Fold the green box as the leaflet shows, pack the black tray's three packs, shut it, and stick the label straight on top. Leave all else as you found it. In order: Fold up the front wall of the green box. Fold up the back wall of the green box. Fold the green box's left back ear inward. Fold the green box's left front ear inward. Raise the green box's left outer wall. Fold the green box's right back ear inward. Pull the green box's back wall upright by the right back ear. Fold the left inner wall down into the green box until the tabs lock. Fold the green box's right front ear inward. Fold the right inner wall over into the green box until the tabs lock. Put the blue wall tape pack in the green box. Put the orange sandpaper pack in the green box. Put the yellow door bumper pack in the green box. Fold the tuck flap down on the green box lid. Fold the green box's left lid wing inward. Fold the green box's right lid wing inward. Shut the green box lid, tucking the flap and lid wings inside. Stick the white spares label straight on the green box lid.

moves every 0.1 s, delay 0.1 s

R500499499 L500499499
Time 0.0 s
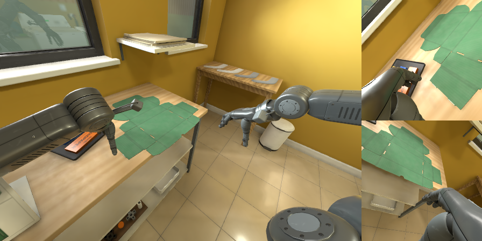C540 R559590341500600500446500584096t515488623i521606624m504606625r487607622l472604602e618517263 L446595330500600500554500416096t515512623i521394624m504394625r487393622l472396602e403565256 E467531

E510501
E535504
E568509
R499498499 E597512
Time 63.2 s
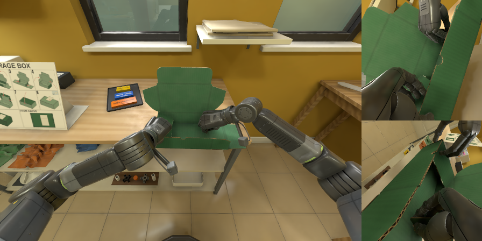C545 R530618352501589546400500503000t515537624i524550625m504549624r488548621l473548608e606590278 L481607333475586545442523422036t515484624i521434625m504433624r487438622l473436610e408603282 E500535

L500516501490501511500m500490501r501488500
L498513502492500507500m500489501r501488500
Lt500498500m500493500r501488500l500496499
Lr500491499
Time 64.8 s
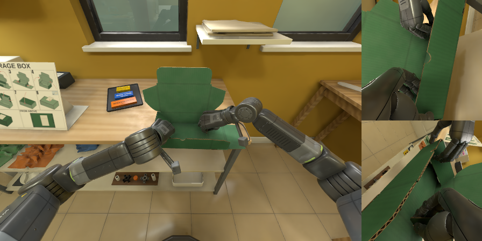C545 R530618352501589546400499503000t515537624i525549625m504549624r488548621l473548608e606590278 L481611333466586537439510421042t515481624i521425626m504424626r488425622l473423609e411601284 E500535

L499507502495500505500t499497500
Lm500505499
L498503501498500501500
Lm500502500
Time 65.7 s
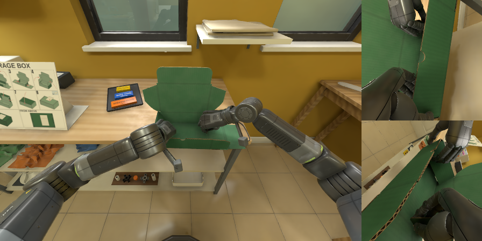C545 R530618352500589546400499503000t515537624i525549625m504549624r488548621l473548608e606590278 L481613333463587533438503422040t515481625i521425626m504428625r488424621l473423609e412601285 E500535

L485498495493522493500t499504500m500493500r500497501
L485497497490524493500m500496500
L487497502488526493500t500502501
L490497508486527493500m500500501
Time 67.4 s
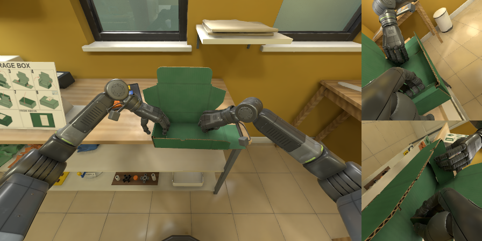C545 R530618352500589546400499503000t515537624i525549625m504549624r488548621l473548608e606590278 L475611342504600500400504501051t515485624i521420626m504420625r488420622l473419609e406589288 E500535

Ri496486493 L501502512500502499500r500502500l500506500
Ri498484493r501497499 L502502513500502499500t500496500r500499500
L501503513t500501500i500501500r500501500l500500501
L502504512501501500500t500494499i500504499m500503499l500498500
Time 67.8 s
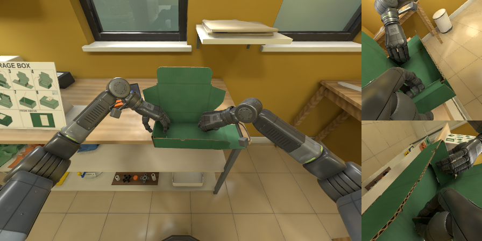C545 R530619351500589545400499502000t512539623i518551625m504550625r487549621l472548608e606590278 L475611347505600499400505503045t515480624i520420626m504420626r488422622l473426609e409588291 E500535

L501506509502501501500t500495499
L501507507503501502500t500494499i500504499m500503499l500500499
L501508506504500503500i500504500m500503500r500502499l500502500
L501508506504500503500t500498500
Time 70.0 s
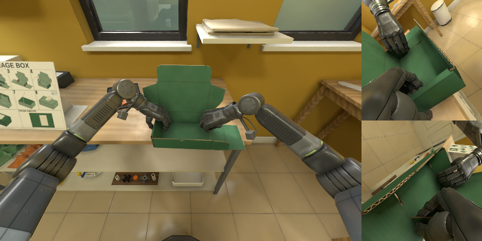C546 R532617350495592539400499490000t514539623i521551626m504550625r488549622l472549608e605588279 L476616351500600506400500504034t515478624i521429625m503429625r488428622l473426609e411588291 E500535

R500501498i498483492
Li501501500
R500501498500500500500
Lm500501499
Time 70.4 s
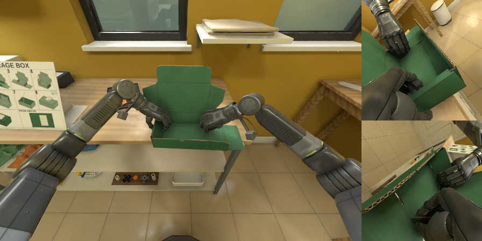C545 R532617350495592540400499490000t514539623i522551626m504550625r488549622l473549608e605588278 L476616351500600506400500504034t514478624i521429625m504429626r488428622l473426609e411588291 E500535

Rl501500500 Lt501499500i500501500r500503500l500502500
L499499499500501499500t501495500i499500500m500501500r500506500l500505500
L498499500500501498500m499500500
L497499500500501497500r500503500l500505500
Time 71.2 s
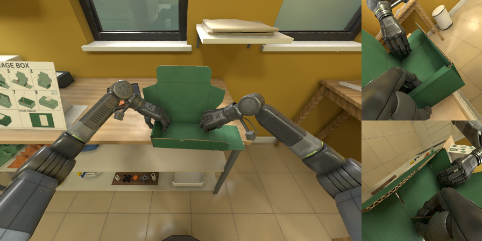C546 R532617350495592540401499490000t514539623i522551626m504550625r488549622l473549609e605589278 L475616352506600506400506506027t515470624i521428625m503429625r488431622l473435609e410589290 E500535

L497499500500501494500r500501500l499502500
L496499499500500493500t500501500l500497500
L497499499500500493500t501492497i500506499m500502499r500502500
L497498499500500494500t502481493i500512497m500506498r500504499
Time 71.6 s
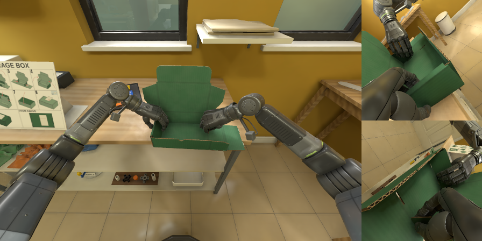C545 R532617350495592540401499490000t514539623i522551626m504550625r488549622l473549609e605589278 L474616352515599506401515507024t515468624i521429625m504429625r488430622l473433609e409591288 E500535

L498499500500500496500t503472488i500517496m500508498r500505498
L500498499500500497500t503476490i500514496r500505498l500501500
L501498499t502483493i499511497m500505499
Rt502527487i498481491m500493496 Li499512496m500504499r500502500l500502500
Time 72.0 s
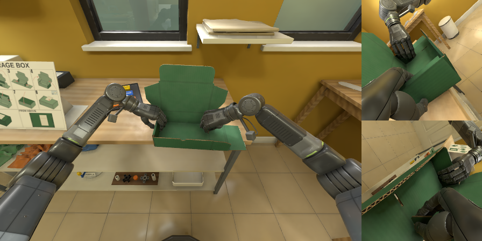C545 R532617350496592540400499490000t514539623i522552626m504550624r488547621l473549608e605589278 L474616352519598505402519507005t516456620i521437624m504435623r488435620l473432609e409592288 E500535

Lt502484493m500504499
Lt502483493i500513496m500505499l500502500
Lt502483492r500502500
L501499499t501485494i500511497
L501499498506500500500t501489496i499508498m500503499l500502500
L501500496514500499500t500492497i499507498m500502499
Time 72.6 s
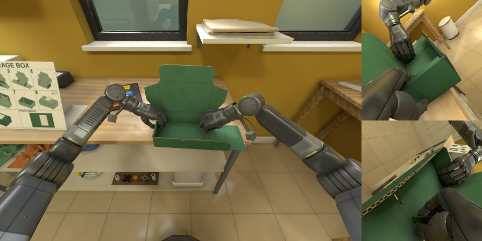C545 R532618350496592540400499490000t514539623i520552626m503550624r488547621l473549608e605589278 L474616352519598506402519508005t516457621i521438624m504437624r487436621l473434609e408593287 E500535

L501500495519500499500t500494498i499506498m500501499
L500501495520500498500t500495498i500505498
L500500497520501497500t500496499i500504499
L499502497520501497500m500501500
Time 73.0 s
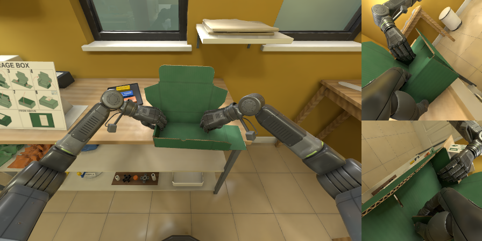C545 R532618350496592540400499490000t514539623i519552626m503550624r488547621l473549608e605589278 L474616351521593530402518512006t516458622i521438624m504437624r487436621l473435609e402598280 E500535

L499503497519501497500e486512480
L498505497518501497500r501500500
L498507498515501497500t499495498i500503499
L498510499512501497500l501501500
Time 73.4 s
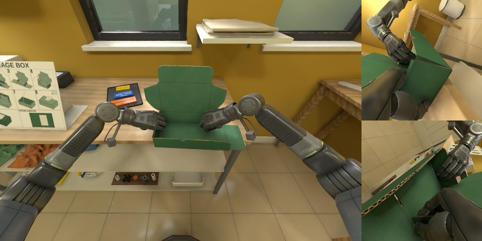C545 R532617350495592540400499490000t514539623i519552626m503550624r488548621l473549608e605589278 L474617352525581552403518518007t516459623i521438624m504437624r488437621l473435609e397602272 E500535

L498515499507502498500r499500500
Rt502527487 L497520499504502499500i500502500
L497523499t501493498l499501500
L497524499
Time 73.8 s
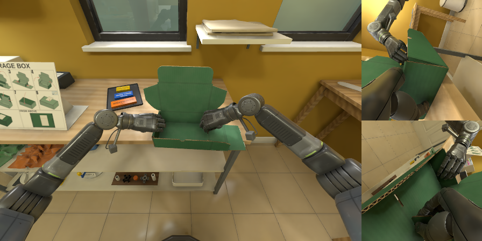C545 R532618351495592540400499490000t513539623i519552626m503550624r488548621l473549608e605589280 L474617353527576558404520519008t515460623i521439624m504438624r487437621l473435610e396604271 E500535

hold
hold
hold
hold
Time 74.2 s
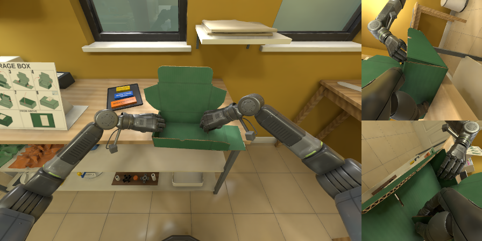C545 R532618351495592540400499490000t513539623i519552626m503550624r488548621l473549608e604589280 L474618353527578557404520518007t514460623i521439625m504438624r487437621l472435610e396604272 E500535

hold
hold
R499500501 L497516499503502500500
L497511499502502500500
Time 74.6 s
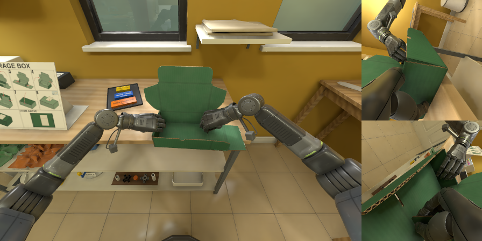C545 R532618351495592540400499490000t513539623i519552626m503550624r488548621l473549608e604589280 L474618353527578557404520518007t514460623i521439625m504438624r487437621l472435610e396604272 E500535

R498499500t501527487 L497505500502501500500
R497498500500499500500 L495501499502500500500
R492498500500498500500 L490499498502499499500
R486498501500497500500 L485499497502499498500
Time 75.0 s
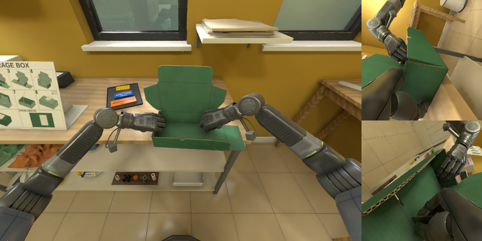C546 R531617350495592539401499489000t513539623i519552626m503550625r488548621l473549608e604589279 L473617352524579556403518517007t515460623i521438625m504437624r487436621l472435610e395603270 E500535

R482499502500497500500 L482499496501498499500
R482499503500497500500 L482499496501497499500
R486499502500498500500 L486499496
R490499501500498500500 L490499497501499499500
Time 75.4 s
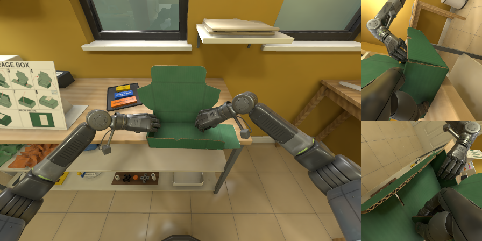C546 R526617351494592539401499486000t513539623i519552626m503550625r488548621l473549608e601589282 L467617351523579557403519514007t515460623i521439625m504437624r487436621l473435610e393603267 E500535

R495499501 L495499498
hold
Lt500492497i500503499m500501500l500502499
hold
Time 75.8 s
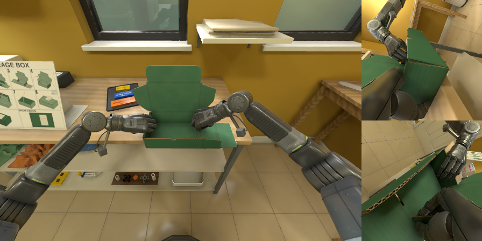C546 R523617351493592539401499484000t513539623i519552626m503550625r488548621l473549608e599589283 L464617350523578558403519512007t515460623i521439625m504437624r487436621l473435610e391603265 E500535

hold
Rt500514495i500490496m501496498r500498499 L500498499497500500500t500496499i500501500l500501500
R501498499t501500500i500499500m500499500r500499500 L499496498494501501500t501500500i500499500m500499500l500500501
Rt500499500i500501500m500501500r500501500l500501500 L498495498491501502500t500501500r500499500l500499500
R500496499t500499500i500502500m500502500r500502500l500502500 L499495498489501503500t500502500i500498500m500498500r500498500l500498500
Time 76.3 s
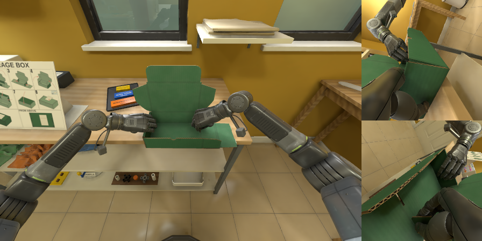C546 R523617351493592539401499484000t513538624i519553626m503551625r488549622l473549608e599589283 L464616350522582553402518512009t515461623i521438625m504437624r487436621l473435610e391601268 E500535

R500491498t500499499i500504500m500502499r500503500l500503500 L502497498486500504500t500502500i500498500m500497500r500497500l500497500
R500483497t500498500m500503500r500503500l500504500 L505497499483499506500t500503500i500497500m500496500r500496500l500496500
R500471495t501491500i500511500m500511500r500514500l499512501 L507498499481499508500t500512501i500491501m500491501r500491500l500492500
R500461492t501486501i500514500m500514500r500518501l499518501 L508498499480498509500t500519501i500486501m500486501r500489501l500488500
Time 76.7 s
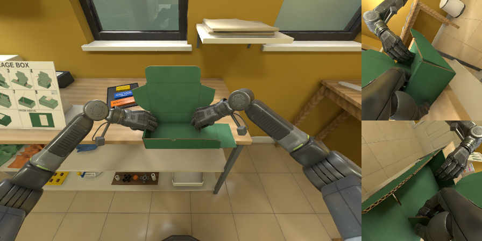C546 R523613351493592539401499484005t513535623i520556626m503554625r488553622l474553608e599586284 L465616349516592536401514508015t515464624i521435625m504434624r487433621l473432609e396596276 E500535

R502456488499501500500t501482501i501517500m500518500r500520500l500518501e505479505 L508499498479498509500t500520501i500486501m500486501r500488501l500488500
R505458483497502500500t501482501i501517500m500518501r500518499l500518500e508479502 L507500499479498508500i500492500m500491500r500492500l500491500
R513470472493504500500t501489500i501511499r500512499l500513500e516484494 L506502499483498507500m500498500r500496500
R521482459489507499500t501496500m501507500l500510499 L505504499487498505500l500499500
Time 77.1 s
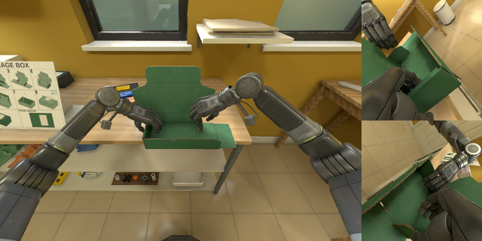C546 R524598347494592538401499485040t514518624i520574626m503572625r488574622l473572610e601580285 L467616348505599512400505504049t515484625i521421626m504420625r487420622l473419610e402591284 E500535

R528493448485509499500 L503508499493499503500
R531497443483510499500 L501511499
R532500441482511499500 L500512499
R531501444482511499500 L499514499i500499500
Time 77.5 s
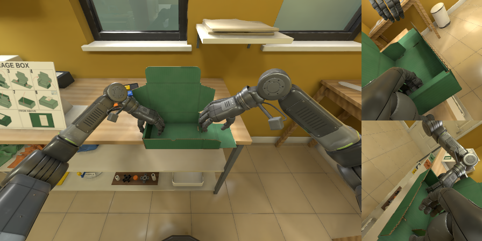C545 R533594328497598521400498497050t515514624i521579625m504579625r488580622l473582609e612578277 L468619347500600500400500502050t515486625i521422625m504421625r487419622l473418610e406590287 E500535

R524501456485509499500 L499514499
R517501469489506499500 L499515499i500497501m500498501
R508500484494503500500 L498514499499500503500m500497501
R503500494497501500500 Li500495502
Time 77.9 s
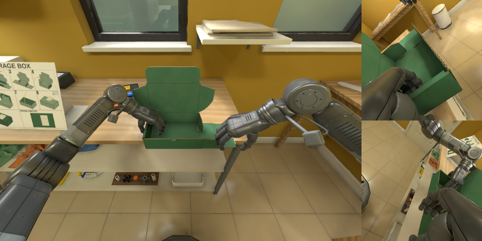C545 R544594308500600501401500510050t515514624i521579625m504579625r488580622l473582609e623576264 L468619349503600500400503502049t515486625i521423624m504423624r487419622l473418610e406591288 E500535

Lm500496502
Li500495501m500496502
Li500494501m500496502
hold
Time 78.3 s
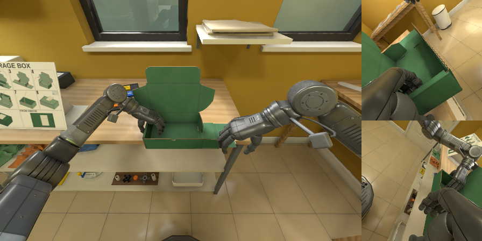C545 R544594307500600500401500510050t515514624i521579625m504579625r488580622l473582609e623576264 L468619348503600500400503502049t515486625i521423625m504421625r487419622l473418610e407591288 E500535

Li500493501m500495502
R499499503
Li499492501
L499515499
hold
Li499492500m500495501
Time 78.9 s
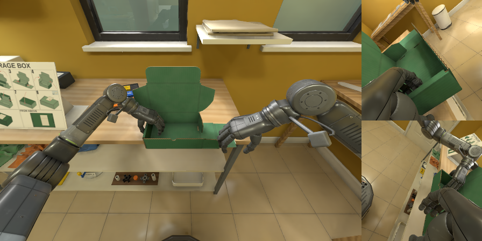C545 R544594308500600500401500510050t515514624i521579625m504579625r488580622l473582609e623576265 L468619349503600500400503502050t515486625i521422625m504421625r487419622l473418610e407591288 E500535

hold
R501507504 Li499491500
R502520509500499500500
R502533510
R501540507500499500500
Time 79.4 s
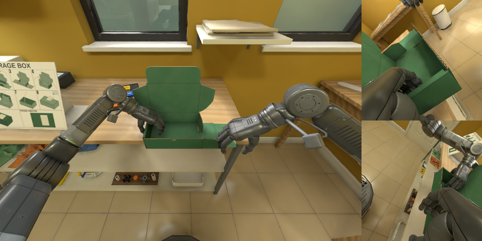C545 R545599310500600500400500510050t515514624i521579625m504579625r488580622l473582609e623577264 L468619349503600500400503502051t515486625i521421625m504420625r487419622l473418610e407591288 E500535

R501537508e500510495 Li499491501m500496502
R502529515
R503518524
R503511530500499500500
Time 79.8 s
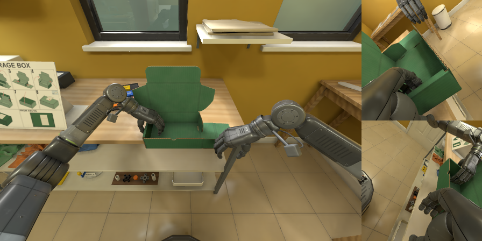C545 R545612314500600500400500509050t515514624i521579625m504579625r488580622l473582609e623581263 L468619348503600500400503502051t515486625i521421625m504420625r487419622l473418610e407591288 E500535

R501507534500498500500
R496505536500497500500l499500501 Li499490501m500496502
R491504535
R485503533500498499500
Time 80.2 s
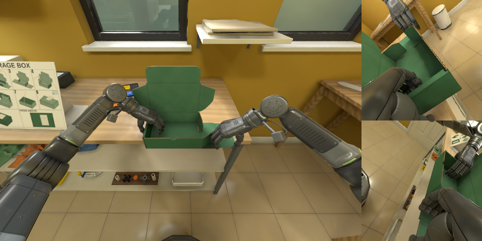C545 R545615328500600499400500506050t515514624i521579625m504579625r488580622l473582609e616584270 L468619348503600500400503502051t515486625i521421625m504420625r487419622l473418610e407591288 E500535

R481502530
R476502528501499500500
R473501523 Li500489500
R469500517m499501500
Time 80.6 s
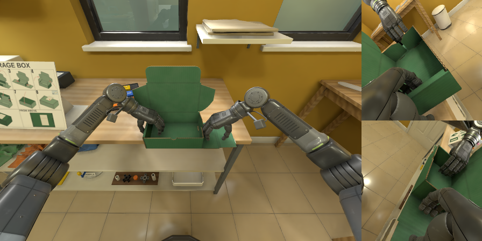C545 R537617339500600500400500504050t515514624i521579625m504579625r488580622l473582610e606585280 L468619348503600500400503502051t515486625i521421626m504420625r487419622l473418610e407591288 E500535

R468499509500500500500
R468499498r499500500e484498511 Li500495500
R471500490
R476499483l500500499 Li500497500
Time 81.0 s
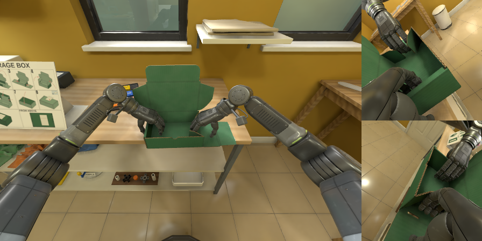C545 R525617341500600499400500504050t515514624i521579625m503580625r488580622l473582610e597586286 L468619348503600500400503502054t515486625i521416626m504419625r487419622l473418610e407591288 E500535

R484500484l500501499
R491499489i501501501 Li500498500
R499498498 Li500499500
R505494505 Li499500500
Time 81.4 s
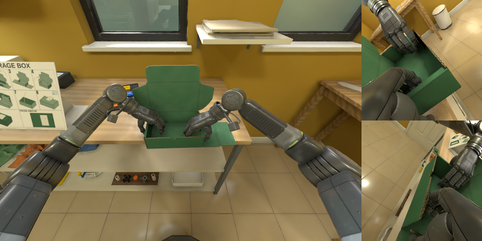C545 R519617336500600500400500504051t515514624i521580626m503580625r487580622l473583609e596586287 L468619349503600500400503502054t515486625i521416625m504420625r487419622l473418610e407591288 E500535

R510487511l500499500 Li500501500m500497503
R513478515 Li500502500
R513467513m501500500 Li500502500
R510456508501501501500i500500499 Li500502500
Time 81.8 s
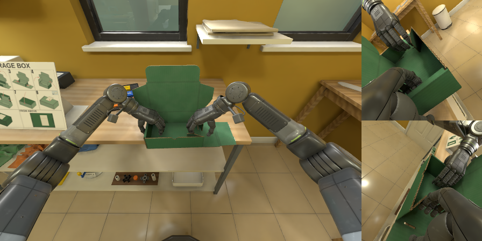C545 R523608341500600500400500504051t515514624i521580626m504580625r487580622l473582609e596582289 L468619349503600500400503502052t515486625i521417625m504421625r487419622l473418610e407591288 E500535

R513456500502506505500 Li500502501
R523466493503513511500 Li500503501m499495503
R537481488504520518500e552510457
R547492483506526523500 Li500504500
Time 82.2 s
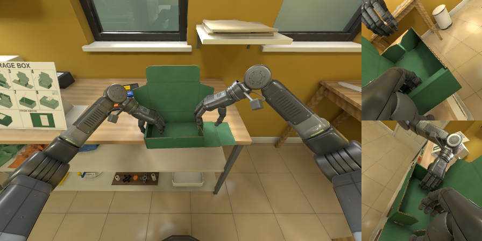C545 R532594340486599505403486520051t515514624i521580625m504580625r487580622l473582609e607580281 L469619348504600500400504502052t515486625i521418626m504421625r487419622l473418610e407591288 E500535

R545503481509528526500 Li500504500
R535513479511525525500 Li500505500m499494503
R522521480512521522500
R510523483512516517500 Li500504499m499492502
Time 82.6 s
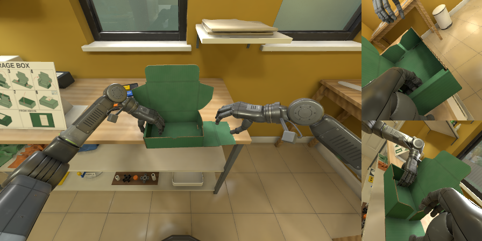C545 R544596333462589525422455544051t515514624i521580625m504580625r487580622l473582609e624585257 L468619348503600500400503502051t515486625i521419626m504422625r487419622l473418610e406591288 E500535

R502524485512512514500e515498454 Li500505499
R499524487512509512500e508501466 Lm500491502
R498524488512509511500e500515469
R497524488511509511500e488540465 Li500506500m500491503
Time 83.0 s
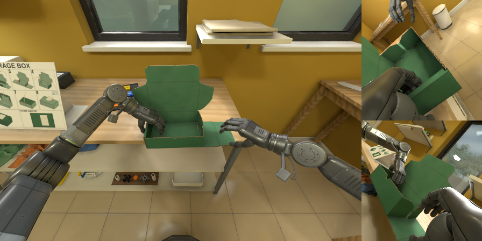C545 R545606328451573549443432545051t515514624i521580625m504580625r487580622l473582609e631587234 L468619349503600500400503502051t515486625i521418625m504422625r487419622l473418610e406591288 E500535

R497524488511509511500e472563457 Li500507500
R499525488511509511500e454576449 Lm500490503
R499526488511510510500e437577445 Li500508500
R499527488511510510500e423570446
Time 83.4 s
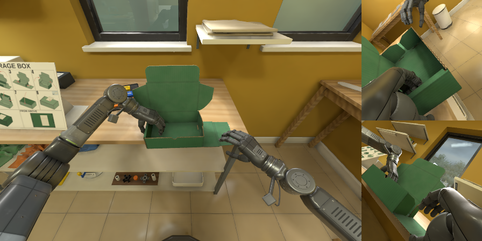C545 R545614324448558563458419540051t515514624i521580625m504580625r487580622l473582609e621606221 L468619349503600500400503501051t515486625i521418625m504422625r487419622l473418610e406591288 E500535

R497529488512510511500e411558451 Lm500489503
R496532487513510512500e404545458 Li501509500
R495534487513511513500e407530468
R494539491511509511500e426518483 Li500510500m500489503
